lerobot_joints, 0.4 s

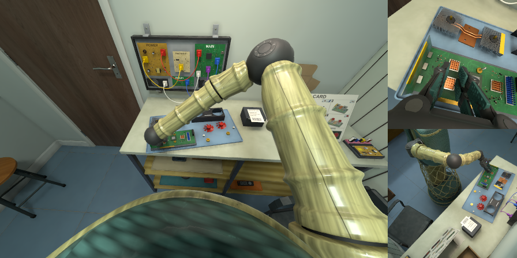R joints 111 -13 59 110 -123 -59 -65, 552 342 55, 54 24 -81, 41 -91 0, 22. Torso joints 716. Camera 126 21 681, 65 18 -74, 27 -96 0
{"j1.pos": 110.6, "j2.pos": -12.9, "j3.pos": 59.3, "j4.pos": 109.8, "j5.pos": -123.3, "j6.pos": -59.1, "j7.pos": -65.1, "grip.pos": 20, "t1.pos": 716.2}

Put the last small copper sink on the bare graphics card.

{"j1.pos": 110.5, "j2.pos": -13.0, "j3.pos": 59.2, "j4.pos": 109.8, "j5.pos": -123.5, "j6.pos": -59.1, "j7.pos": -65.0, "grip.pos": 33, "t1.pos": 716.2}
